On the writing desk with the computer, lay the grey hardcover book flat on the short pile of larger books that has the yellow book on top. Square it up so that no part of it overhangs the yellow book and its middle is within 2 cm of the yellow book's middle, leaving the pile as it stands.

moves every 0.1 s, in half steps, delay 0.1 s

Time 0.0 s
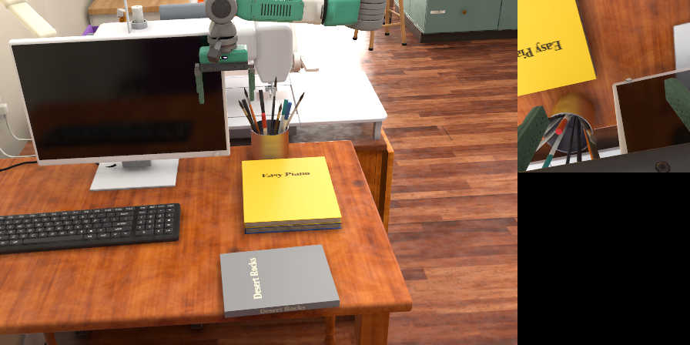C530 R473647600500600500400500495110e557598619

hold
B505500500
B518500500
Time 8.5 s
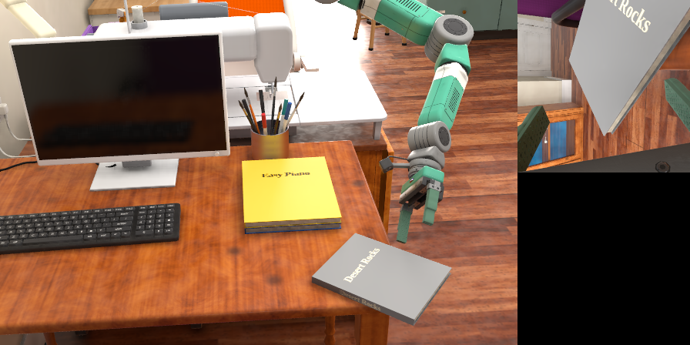C530 R572689515471548417476580555110e615628639

R507508492472522486500
R506508490472524486500
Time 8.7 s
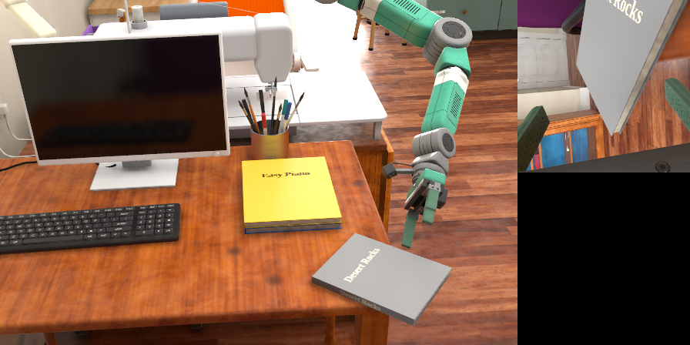C530 R573690514468542415484586549110e614630640

R502510492472524486500
R499508489472526486500
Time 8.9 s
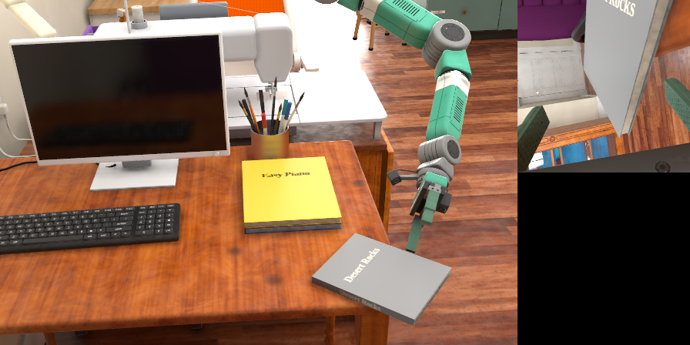C530 R574691513462536414493591541110e613631639

R500512491473526487500
R501512493475526488500
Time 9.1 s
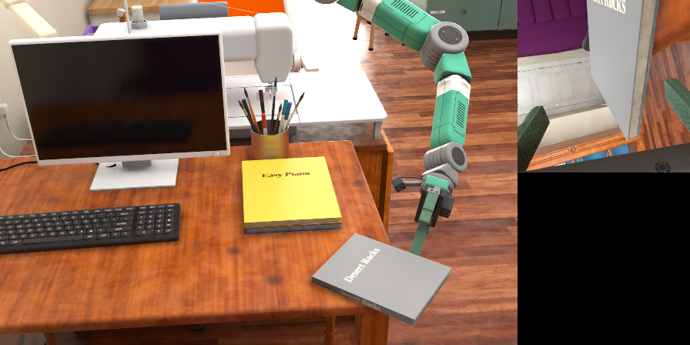C530 R573692512456529415501595532110e612632637

R504512495479524491500
R504510495485518492500
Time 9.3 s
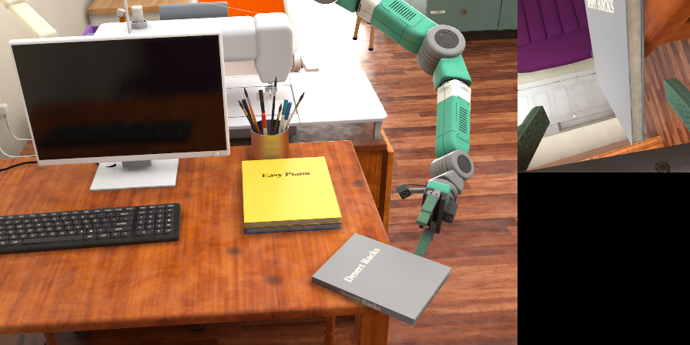C530 R574693512450524417507597524110e609633635

R504510498490512494500
R502506499494506497500
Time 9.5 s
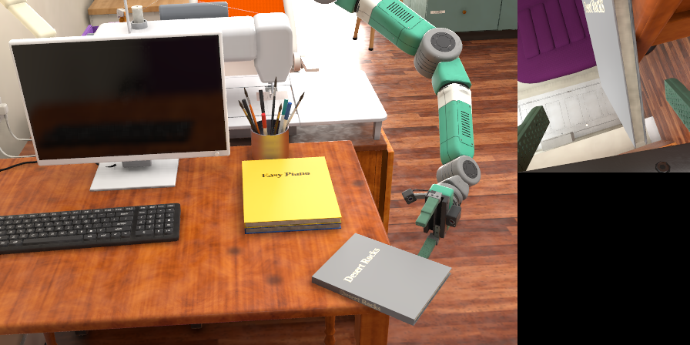C530 R574694511446522419511598519110e607634632

hold
hold
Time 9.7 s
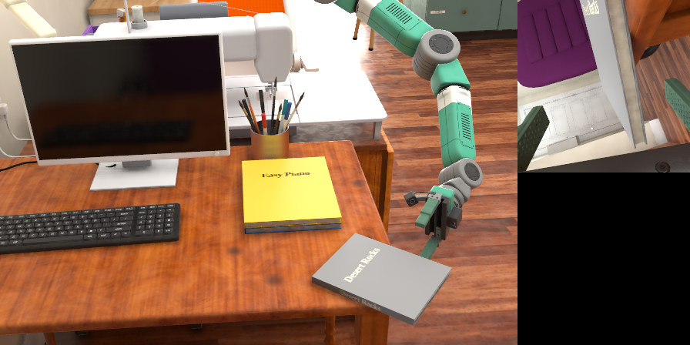C530 R574695511444521419512598517110e605634631

hold
R491500487
R480500472
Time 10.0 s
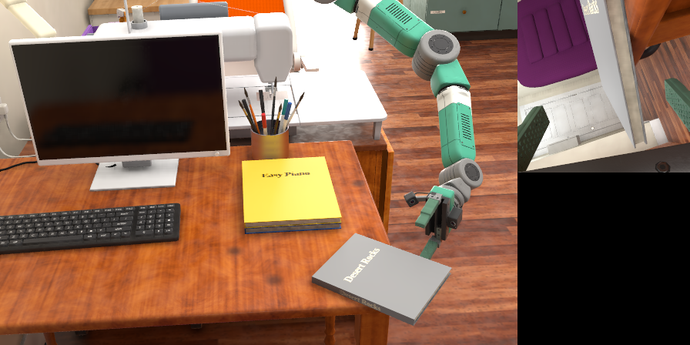C530 R574695511444521419512598517110e605635631

R468498458
R467500456
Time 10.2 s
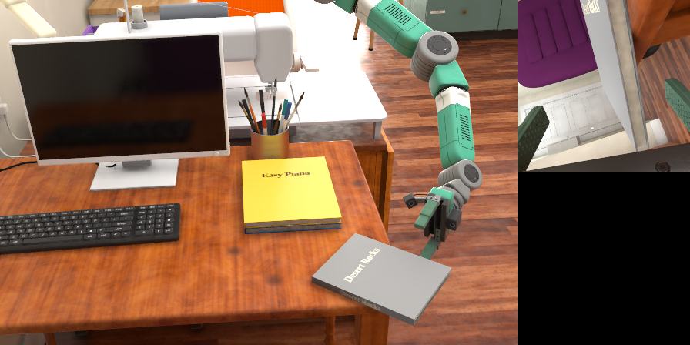C530 R573695509444521419512598517110e603635628

R472500461
R478500468
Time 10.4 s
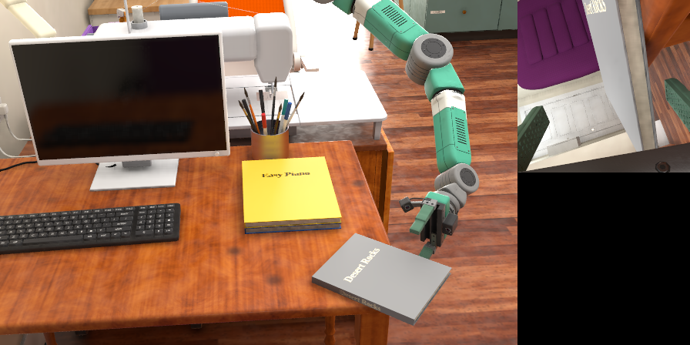C530 R569694504444520420512598517110e599635624

R488500482
hold
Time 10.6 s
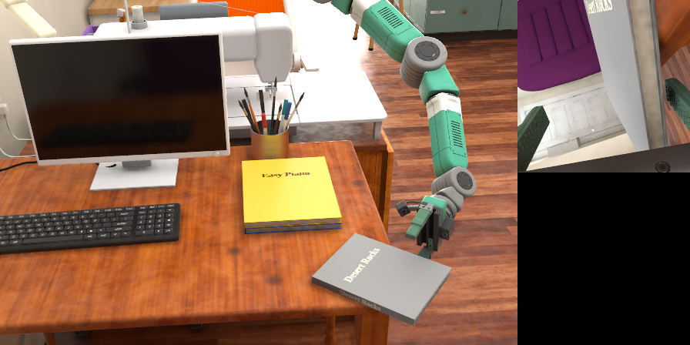C530 R567694501444520420512598517110e595636621

hold
hold
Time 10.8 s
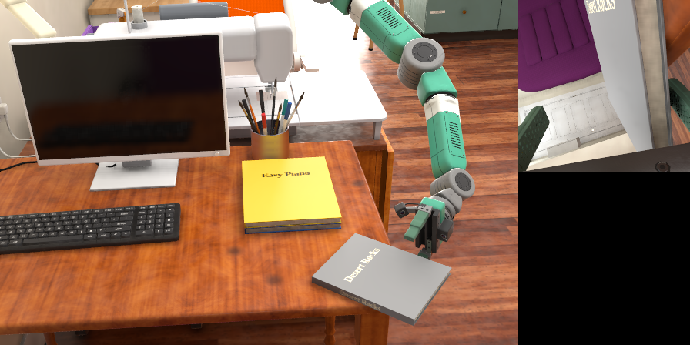C530 R566694500444521419512598517110e593636620

hold
R500500500500500500460
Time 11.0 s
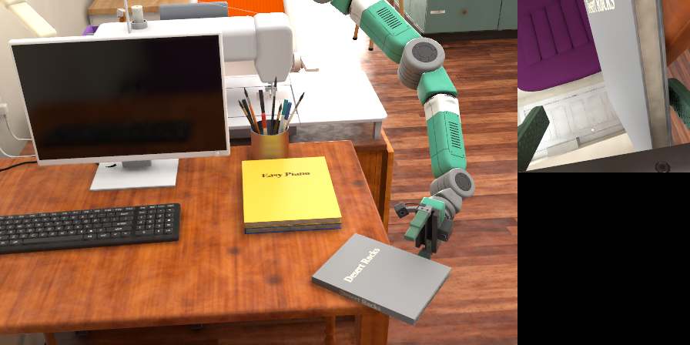C530 R566694500445521419512598517110e594636620

R500500500500500500460
R500500500500500500460
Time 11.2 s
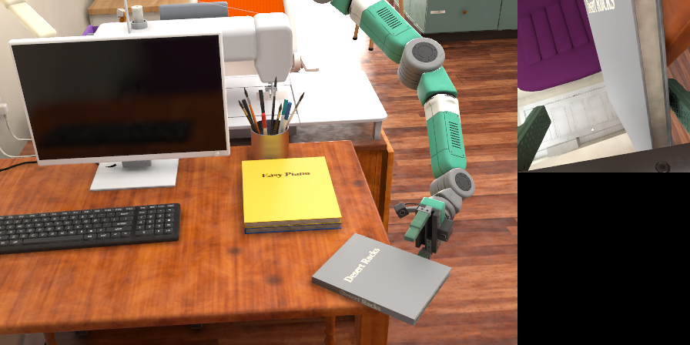C530 R567694500445521419512598517096e594636620

R500500500500500500460
R500498500500500500460
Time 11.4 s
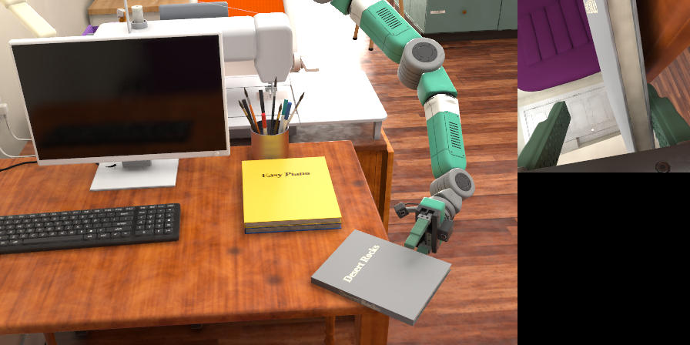C530 R567695500445521419512598517058e594636620

R500498500500500500460
R500498500500500500473
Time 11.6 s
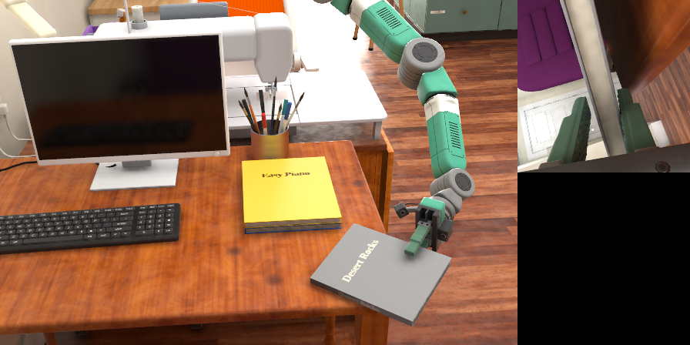C530 R567695500444521419512598517018e594636620

hold
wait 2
R495484507500504500500
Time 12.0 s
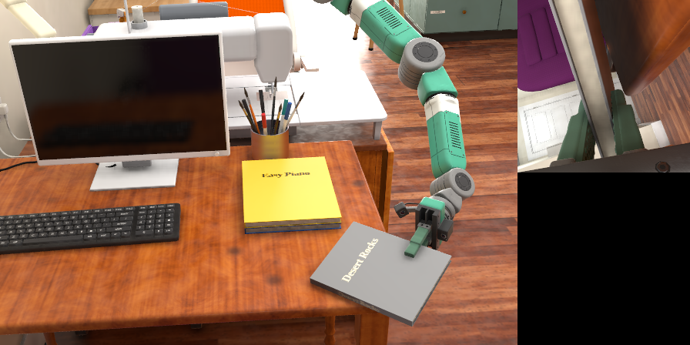C530 R567695500445521419512598517016e594636621

R489470522500510500500
R476458549500520500500
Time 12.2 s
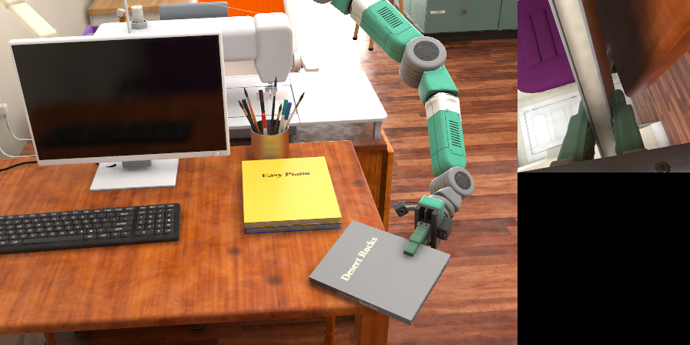C530 R566693501444522420513598517016e595635621

R466460575499530503500
R456460596500538504500e556454529
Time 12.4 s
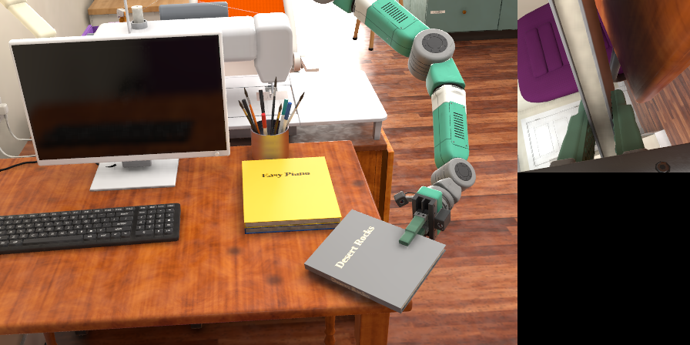C530 R563689507438523425516597516016e600632623

R455462602498540505500e548454526
R454468604497540504500
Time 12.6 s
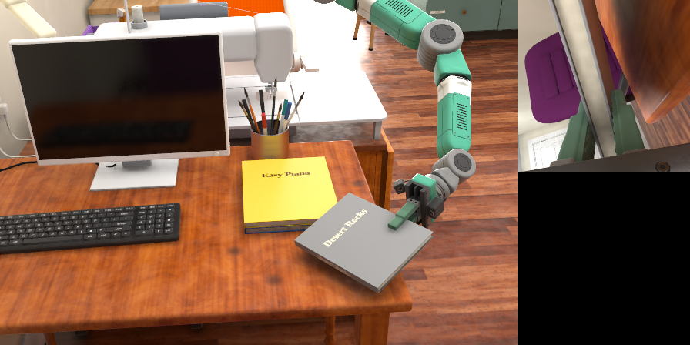C530 R559686517428522434517597515016e606627627

R453478607499540503500
R454484609499542503500
